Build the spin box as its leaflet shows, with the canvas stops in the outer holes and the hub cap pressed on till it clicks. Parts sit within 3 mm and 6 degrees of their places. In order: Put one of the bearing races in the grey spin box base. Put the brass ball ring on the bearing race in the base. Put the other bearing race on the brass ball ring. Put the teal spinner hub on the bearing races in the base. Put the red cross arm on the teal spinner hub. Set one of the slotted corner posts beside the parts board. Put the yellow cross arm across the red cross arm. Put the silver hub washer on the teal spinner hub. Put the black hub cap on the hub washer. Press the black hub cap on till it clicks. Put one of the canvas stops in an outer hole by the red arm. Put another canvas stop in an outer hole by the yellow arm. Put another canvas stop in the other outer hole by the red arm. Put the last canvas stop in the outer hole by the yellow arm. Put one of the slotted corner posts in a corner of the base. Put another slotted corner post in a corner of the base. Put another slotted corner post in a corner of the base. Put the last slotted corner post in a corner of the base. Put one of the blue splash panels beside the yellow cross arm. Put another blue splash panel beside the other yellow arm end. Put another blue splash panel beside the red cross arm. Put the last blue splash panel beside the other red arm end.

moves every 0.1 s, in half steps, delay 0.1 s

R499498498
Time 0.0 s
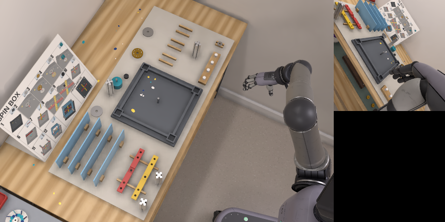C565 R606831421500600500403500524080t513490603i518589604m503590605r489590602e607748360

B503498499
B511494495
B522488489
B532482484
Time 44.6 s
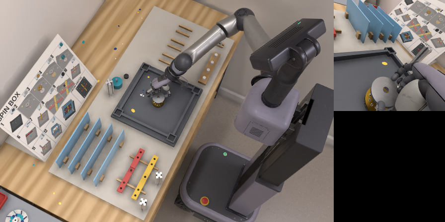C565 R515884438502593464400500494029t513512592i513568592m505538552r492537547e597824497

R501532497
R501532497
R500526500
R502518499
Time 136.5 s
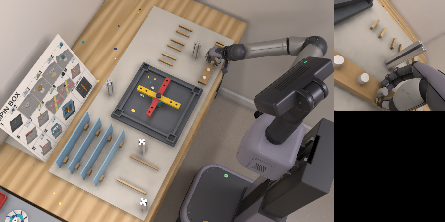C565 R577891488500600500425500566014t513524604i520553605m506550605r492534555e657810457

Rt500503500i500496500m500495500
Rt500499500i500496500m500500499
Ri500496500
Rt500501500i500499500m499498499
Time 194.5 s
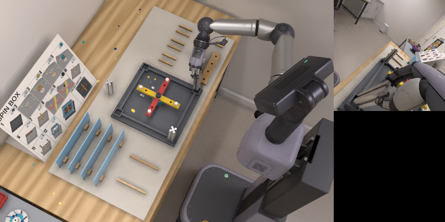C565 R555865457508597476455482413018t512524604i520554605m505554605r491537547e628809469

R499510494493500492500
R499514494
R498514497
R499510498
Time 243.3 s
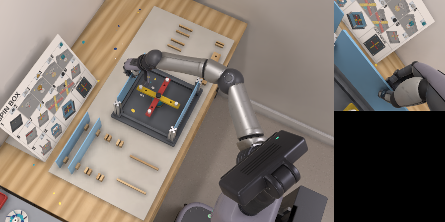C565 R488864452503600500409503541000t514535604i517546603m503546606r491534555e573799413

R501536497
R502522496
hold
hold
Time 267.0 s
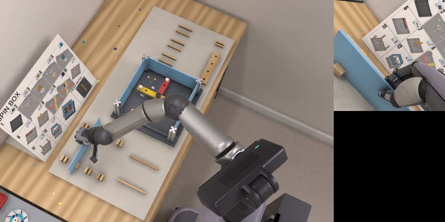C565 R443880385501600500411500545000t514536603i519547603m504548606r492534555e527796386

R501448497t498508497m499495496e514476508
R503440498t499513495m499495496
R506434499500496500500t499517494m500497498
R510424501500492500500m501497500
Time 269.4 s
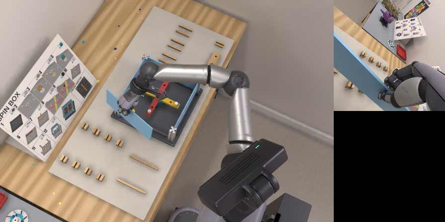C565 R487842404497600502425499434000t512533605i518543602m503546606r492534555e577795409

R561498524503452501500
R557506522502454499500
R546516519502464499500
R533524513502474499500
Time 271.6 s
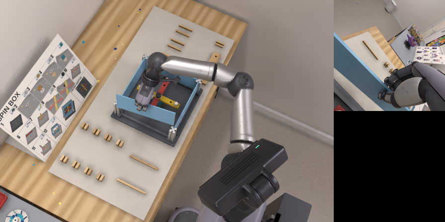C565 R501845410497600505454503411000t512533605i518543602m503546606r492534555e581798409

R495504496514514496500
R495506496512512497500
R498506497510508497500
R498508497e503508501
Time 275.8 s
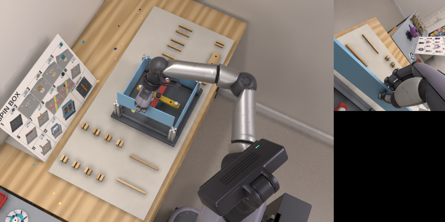C565 R501845409499599514446512417000t512533605i518543601m503546606r492534555e584798409

hold
hold
hold
R499506498501500502500
R499512498503500501500
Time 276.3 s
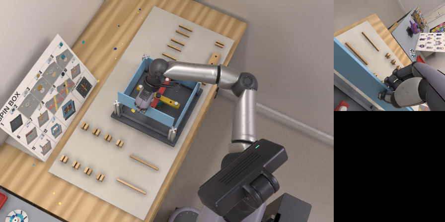C565 R501845409500599517444514418000t512533605i518543601m503546606r492534555e584798409

R499516498
R499514498
R499512498
R501510497
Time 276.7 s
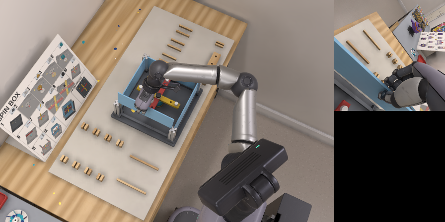C565 R501848409500598518444514419000t512533605i518543601m503546606r492534555e584799409

R502510496
R504508495
R504506495
R504504495
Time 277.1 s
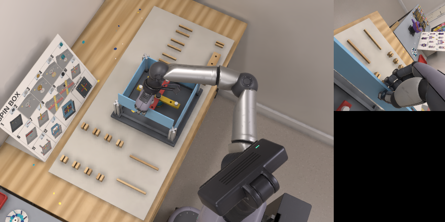C565 R502849409500598518444515419000t512533605i518543601m503546606r492534555e585799409

R502504496499502498500
R501504497498502497500
R497506499497500495500
R496506500
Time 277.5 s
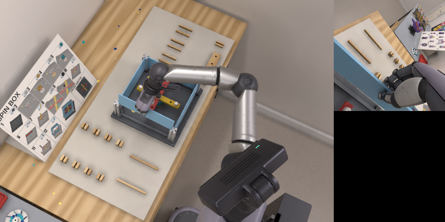C565 R502850409501599517443514419000t512533605i518543602m503546606r492534555e585799409

R494508501498500497500
R492510502498500497500
hold
hold
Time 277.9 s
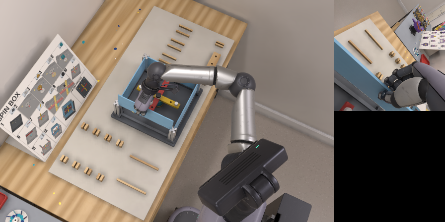C565 R501852410503599515444515418000t512533605i518543601m503546606r492534555e583799409

hold
hold
R501512497
R501528497
R501546497502500499500
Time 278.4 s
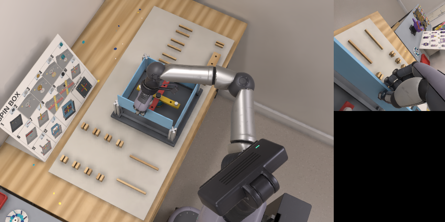C565 R501853410503599515444514418000t512533605i518543601m503546606r492534555e582799409

R499556498
R499562498
R501564497
R501560497
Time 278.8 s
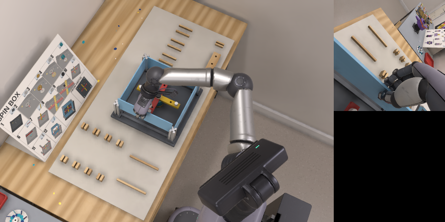C565 R501861410504599516444515418000t512533605i518543601m503546606r492534555e581800409

R502552499
R499536498
R499522498
hold
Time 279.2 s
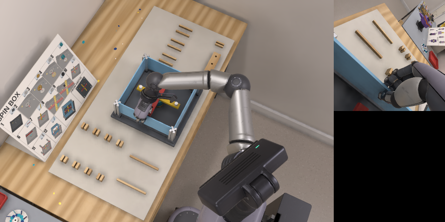C565 R501871410504599516444515418000t512533605i518543601m503546606r492534555e579802410

hold
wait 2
Rt500508498i499496498m500499500
R501496497t501500500i500499500m500499500
R501494497t500499500i500502500m500501500
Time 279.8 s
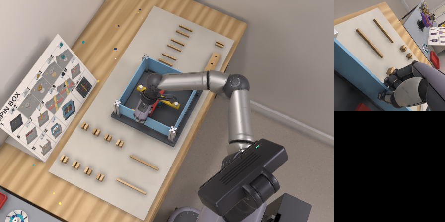C565 R501872410504599516444515419000t512532605i518544602m503547606r492534555e578803410

R501492497t500498499i500503500m500503499
R501480497t500497499i500504500m499504499e507504500
R502464499t500490500i501510502m500509500
R502442499t500483500i501520503m501516500
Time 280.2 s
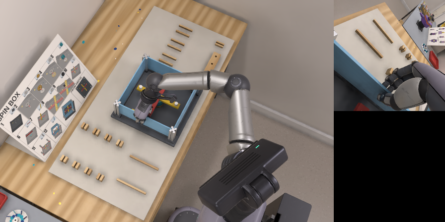C565 R501870410504599516444515419007t512529604i518547602m503550605r492534555e579803410

R507422503t500477500i501528503m502522500
R520402509t501475500i501531502m502525500
R535388519t501474498i500523499m501526499
R550386529i500512498m501518499
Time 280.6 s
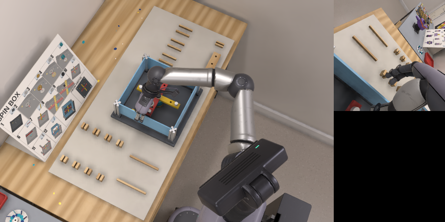C565 R502858411504599516444515419063t512503605i520582606m505576606r492534555e582801409

R557396533i500504498
R552426529
R541458522
R526484512
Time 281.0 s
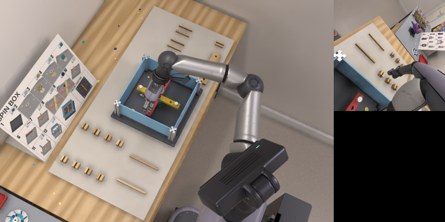C565 R511842416503599516444515419080t513490603i520585606m505590605r492534555e590800408

hold
hold
hold
R499498498
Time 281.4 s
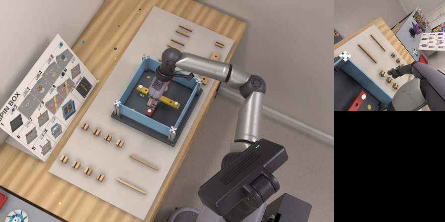C565 R513841417504599516444515419080t513489603i520586605m505590605r492534555e592801408

hold
hold
hold
hold
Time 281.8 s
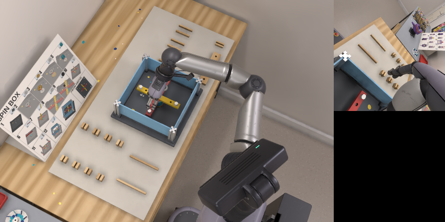C565 R513841417504599516444515419080t513489603i520586605m505590605r492534555e592800408

hold
hold
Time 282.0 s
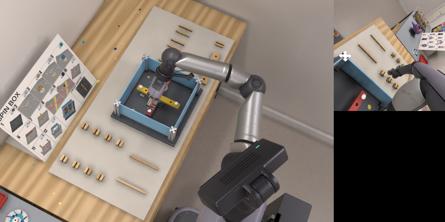C565 R513841417504599516444515419080t513489603i520586605m505590605r492534555e592800408

hold
hold
hold
hold
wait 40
done
